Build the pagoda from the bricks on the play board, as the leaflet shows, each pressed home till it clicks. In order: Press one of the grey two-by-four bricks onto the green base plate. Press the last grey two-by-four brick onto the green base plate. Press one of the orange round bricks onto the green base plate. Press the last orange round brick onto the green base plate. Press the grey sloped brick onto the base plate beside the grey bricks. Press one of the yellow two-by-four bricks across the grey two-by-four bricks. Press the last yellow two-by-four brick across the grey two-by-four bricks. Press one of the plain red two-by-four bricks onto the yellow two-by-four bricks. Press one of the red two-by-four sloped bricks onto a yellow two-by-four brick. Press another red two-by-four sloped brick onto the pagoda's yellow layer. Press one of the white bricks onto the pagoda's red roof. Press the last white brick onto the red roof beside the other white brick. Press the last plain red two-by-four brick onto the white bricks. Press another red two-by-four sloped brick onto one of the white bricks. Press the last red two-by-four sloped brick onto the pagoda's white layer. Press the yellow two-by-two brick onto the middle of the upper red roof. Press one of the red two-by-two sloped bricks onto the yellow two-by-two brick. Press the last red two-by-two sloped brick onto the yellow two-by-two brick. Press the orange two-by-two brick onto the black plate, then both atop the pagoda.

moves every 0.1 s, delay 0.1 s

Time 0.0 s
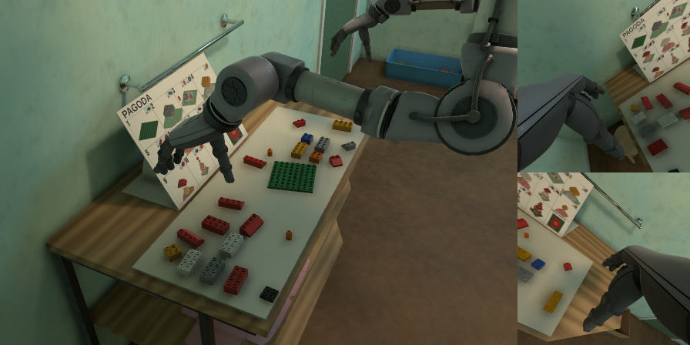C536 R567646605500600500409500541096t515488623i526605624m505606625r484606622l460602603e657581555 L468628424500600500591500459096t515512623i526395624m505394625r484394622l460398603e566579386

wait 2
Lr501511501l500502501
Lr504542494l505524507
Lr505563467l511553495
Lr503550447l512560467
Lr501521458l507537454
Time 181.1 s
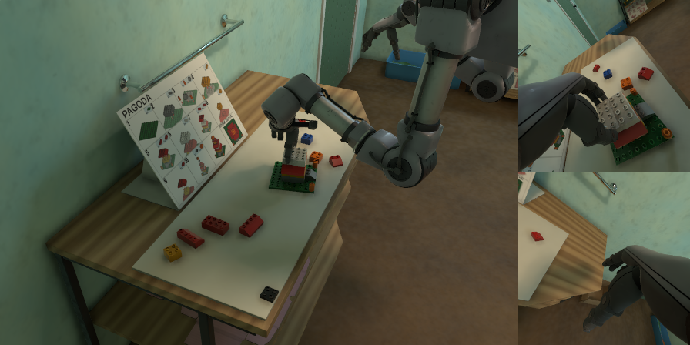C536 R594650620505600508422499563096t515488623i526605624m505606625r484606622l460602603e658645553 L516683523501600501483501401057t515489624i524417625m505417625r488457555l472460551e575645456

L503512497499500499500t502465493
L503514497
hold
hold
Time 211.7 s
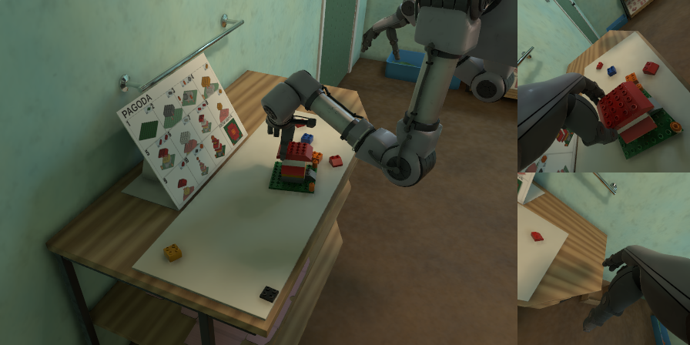C536 R594650621505600508422499563096t515488623i526605624m505606625r484606622l460602603e658645553 L512681523494600501483500401057t515488624i524416625m505415625r488457555l472460551e575645457

hold
L501505499499500499500t502482498i499509500m500509499
L500503499499500498500t499500500i500501500m500501500
L500502499500500497500t500501500i500499500m500499500
L499501500500500497500
L499500500t501500500i500499500m500499500
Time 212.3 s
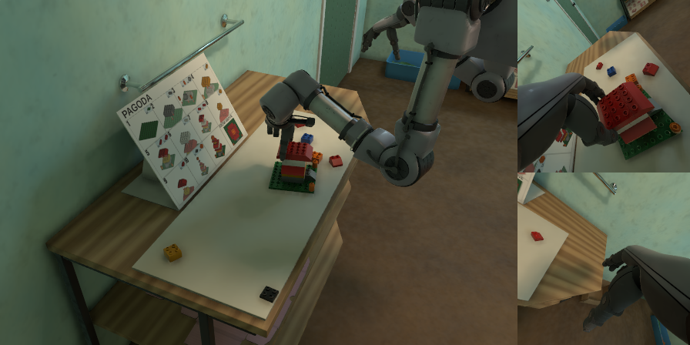C536 R594650621505600508422499563096t515488623i526605624m505606625r484606622l460602603e658645553 L512681523497600501483500401061t515490624i524414625m505414625r488457555l472460551e573645456

L499498500i500499500m500499500
L499496500t500504500i500495500m500495500r500500501
L499492500t500510500i501492500m500492500r500502505l500501504
L500485500t500511500i501491500m500491500r500501505l501502505
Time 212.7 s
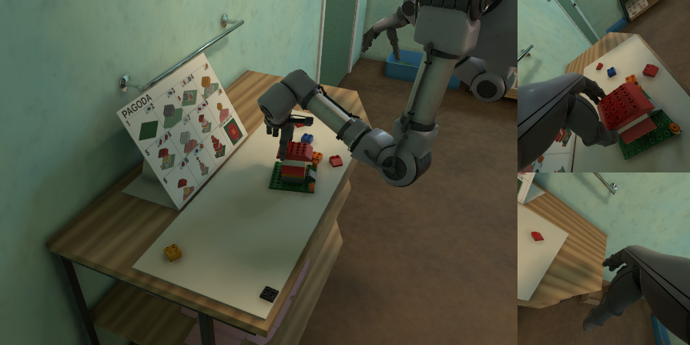C536 R594650620506600508422499563096t515488623i526605624m505606625r484606622l460602603e658645553 L512680523498600501483500401064t515491624i524412625m505412625r488457555l472460551e572645456

L500479500t500506500i500495500m500495500r500501505l501502506
L500485500i500499500m500499500r500501505l500501504
Li500502500m500502500r500501505l500500503
L500500500500500499500r500501504
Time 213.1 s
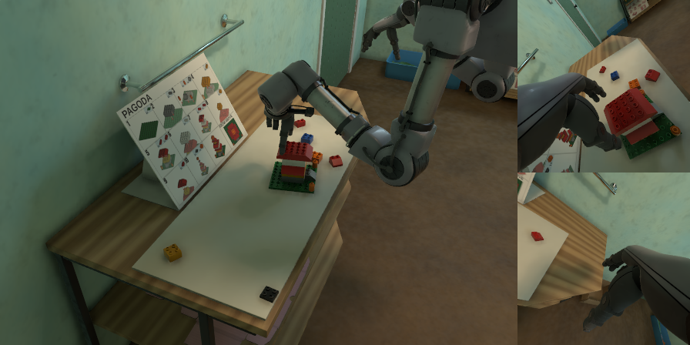C536 R594650620505600508422499563096t515488623i526605624m505606625r484606622l460602603e658645553 L512674523498600501483500401082t515501624i525404626m505404625r489459562l473462558e571644456

L500500500i500502500
hold
L499498499500499500500t500498500m500502500
L494492494500494500500t500495500i500504500m500505500
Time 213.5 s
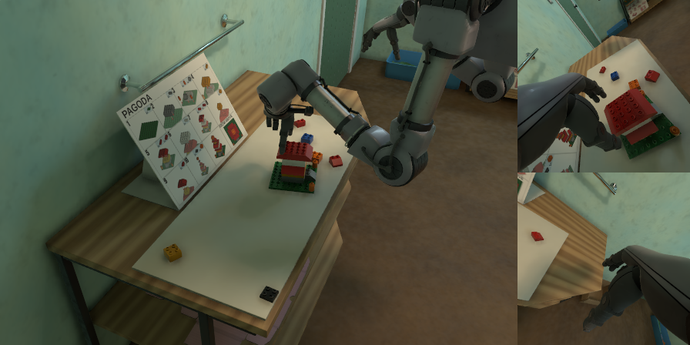C536 R594650620505600508422499563096t515488623i526605624m505606625r484606622l460602603e658645553 L512674523499600501483500401080t515501624i525406626m505406625r489460566l473462559e570644456

L487486485500487500500t500491500i499507500m500508500
L475488471500476500500t500490500i499510500m500510500
L465495460500466500500t500489500i499511500m500511500
L461503455500461500500t500497500i500501500m500501500
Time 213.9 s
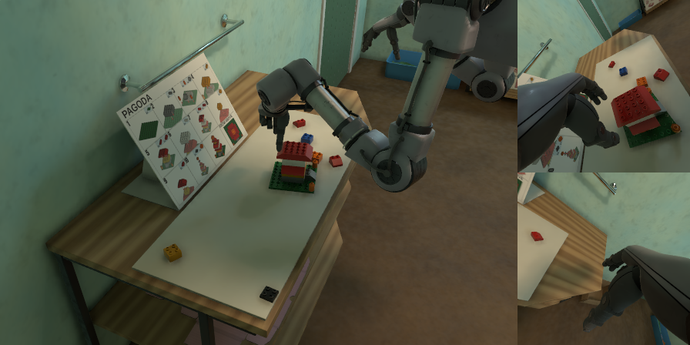C536 R594649621505600508422499563096t515488623i526605624m505606625r484606622l460602603e658645554 L506669517499600500503500400064t515492624i524413626m505414625r489460566l473462559e567643446

L460508455500460500500t500487499i500506500m500506499r500500498l500500499
L459511453500459500500t499500500i500502500m500503500r500500501l500500501
L459512453500459501500t500498500i500504500r500500501l500500501
L459512453500459501500t501491499i500505499m500505499r500500499l500500499
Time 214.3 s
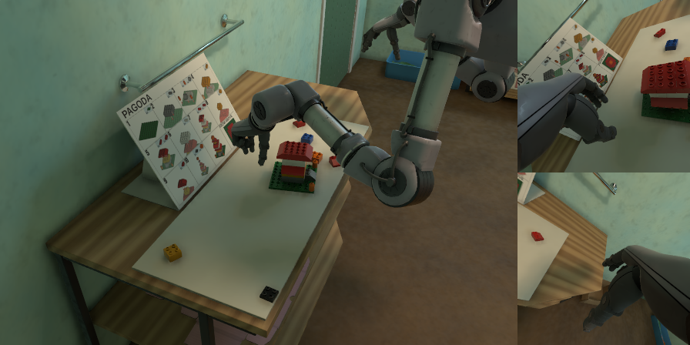C536 R594650620505600508422499563096t515488623i526605624m505606625r484606622l460602603e658645554 L490672498500600500556500417046t515482624i523421626m505421625r489460565l473462559e562635424

L459512454500459501500t501500500i500501500m500501500r500500499l500501500
L458512453499459501500t500502500m500499500r500500501
L459513453499459500500r500500501l500500501
L460514453499459500500
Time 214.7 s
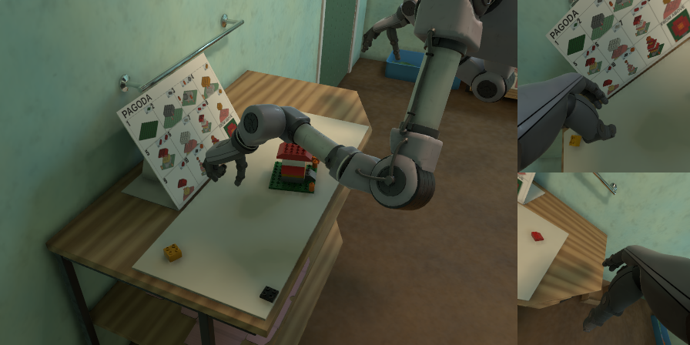C536 R594650620505600508422499563096t515488623i526605624m505606625r484606622l460602603e658645554 L473676479500600500592500461044t516482624i523422625m505423625r489460566l473463559e559630417

L460515454499460501500
L460518454499460501500
L461520456499460501500
L466521462499466501500
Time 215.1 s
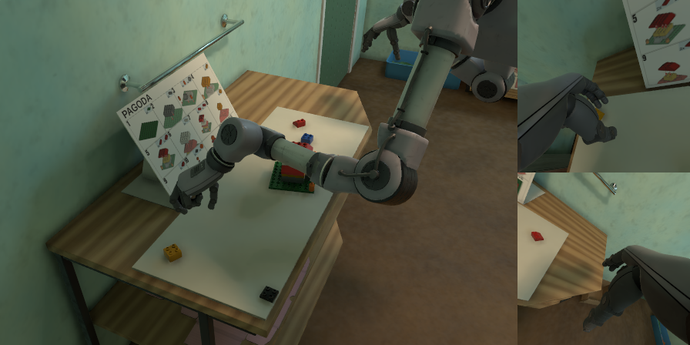C536 R594650620505600508422499563096t515488623i526605624m505606625r484606622l460602603e658645553 L456682460501600501598499518047t515484624i523422626m505422625r489460566l473462560e551630421

L472522468499471501500
L482521479499481500500
L491519488499489500500
L497513495
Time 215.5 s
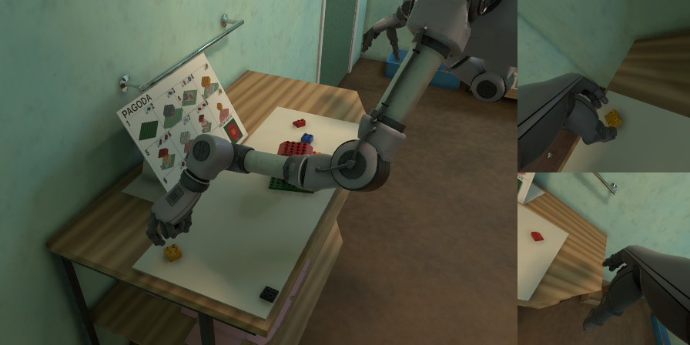C536 R594650620505600508422499563096t515488623i526605624m505606625r484606622l460602603e658645553 L444691447500600501583499555047t515484624i523422626m505422625r489460566l473462560e542631432

L500505499499498500500
hold
hold
hold
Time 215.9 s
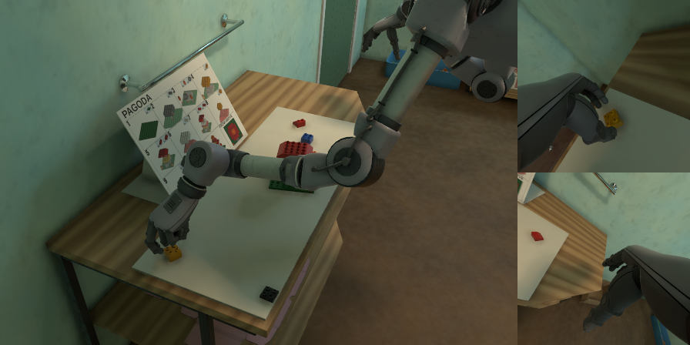C536 R594650620506600508422499563096t515488623i526605624m505606625r484606622l460602603e658645553 L444694445500600500581500559047t515484624i523422626m505422625r489460566l473462560e541631435

hold
hold
L500509499t500496500i500504500m500503500
L500517499500500501500t500495500i499505500m500505500
L501518500t500495500i499505500
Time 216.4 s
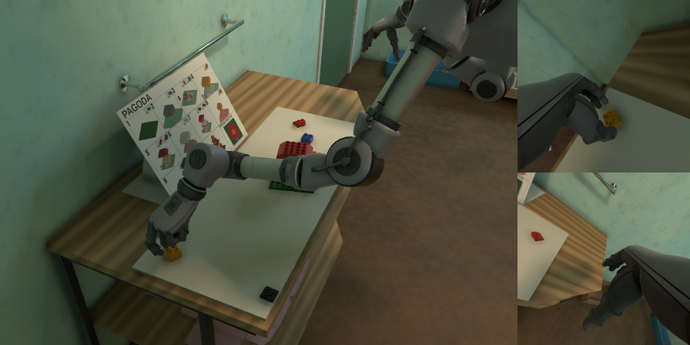C536 R594650620505600508422499563096t515488623i526605624m505606625r484606622l460602603e658645553 L444696445500600500581500559044t515482624i523424626m505423625r489460566l473462560e541631436

L501512501t500496500i499506500m500504500
Lt500496500i499506500m500504500
Li499506500m500504500
Lt500496500i499506500m500504500
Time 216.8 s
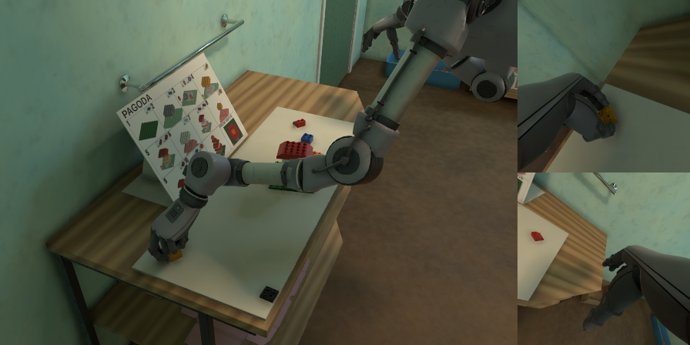C536 R594650620505600508422499563096t515488623i526605624m505606625r484606622l460602603e658645553 L444700445499600500581500559032t515477624i522431626m505429625r489460566l473462560e542633439

Lt500501500i500501499m500504500
Li500501499m500504500
Lt500499500i500502499m500499500
Lt501485497i499508499m500504499r500500499l500500499
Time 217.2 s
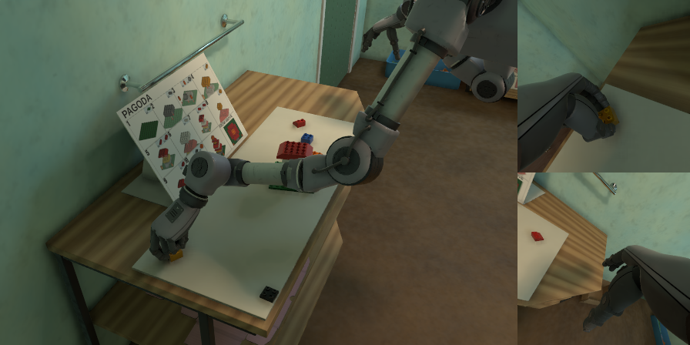C536 R594650620505600508422499563096t515488623i526605624m505606625r484606622l460602603e658645553 L444700445499600500581501559030t515478624i522433625m505433625r489460566l473462560e542633438

Lt502473493i499513497m500509497r500500497l500500497
Lt503467488i499518494m500515494
Lr500500497l500500497
Lt504468488i498519493m500516493r500500497l500500498
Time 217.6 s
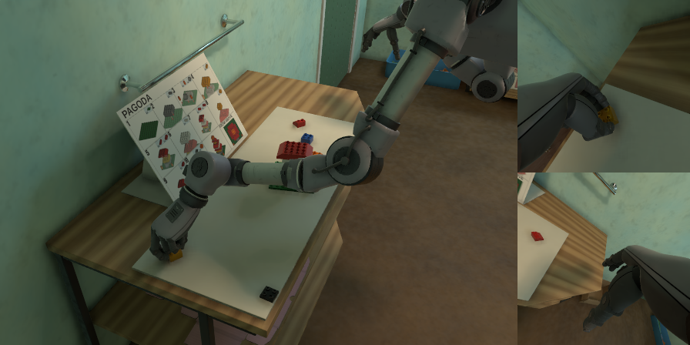C536 R594650620505600508422499563096t515488623i526605624m505606625r484606622l460602603e658645553 L444700445499600500581500559026t514474624i522434625m505433625r489460563l473462557e542633438

L500499500i498519494l500500498
L500495500r500500497l500500498
L500485500500501500500
L503475503500504500500t505468488m500515494r500499497l500499498
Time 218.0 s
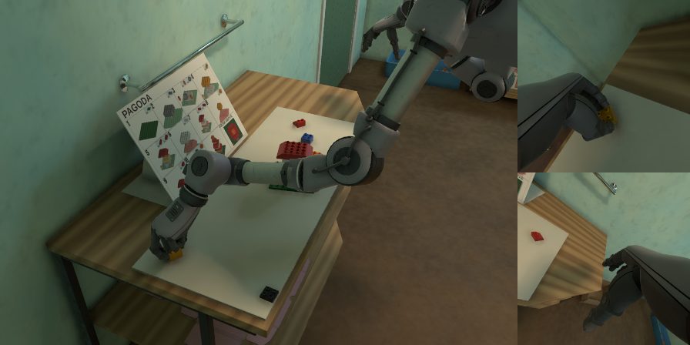C536 R594650620506600508422499563096t515488623i526605624m505606625r484606622l460602603e658645553 L444699445499600500581500559026t514474624i522434626m505433625r489460560l473462554e542632438

L514469515500513500500
L528468527500524499500
L537472536500531499500r500499498l500499498
L540477539501535499500
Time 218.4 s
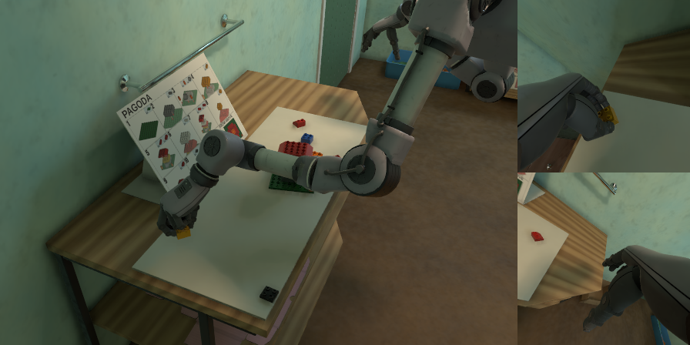C536 R594650620505600508422499563096t515488623i526605624m505606625r484606622l460602603e658645553 L452686453499600499592501538026t515474624i522434626m505433625r488459557l473461553e547631428

L540481541501536499500
L541483542501537499500
L541485542501537499500
L542486542501537499500
